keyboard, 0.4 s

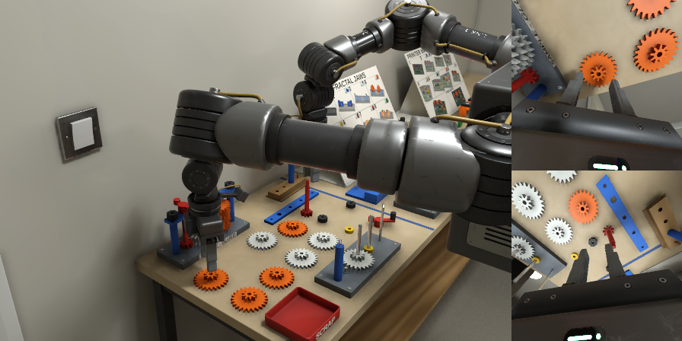R 131 551 1149, 0 100 -1, -41 1 91, 29. L -111 631 903, 0 100 0, 31 0 -95, 45. Base. Camera 1487, -1 42 91, 100 2 0

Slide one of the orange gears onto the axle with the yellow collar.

R> a3 f1 w24 e4
